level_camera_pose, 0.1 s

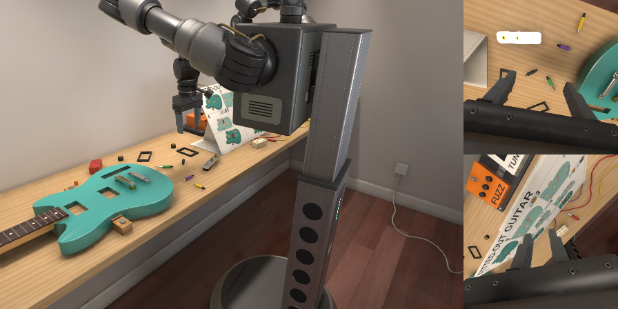R 43 251 1413, 0 100 0, 98 0 21, 28. L -147 384 1049, 0 100 0, -57 0 -82, 82. Base. Camera 560, 1 43 90, 100 -3 0
R511563603500600500598500521028 L463596512500600500443500418082 B500500500

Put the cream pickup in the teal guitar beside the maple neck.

B500500427
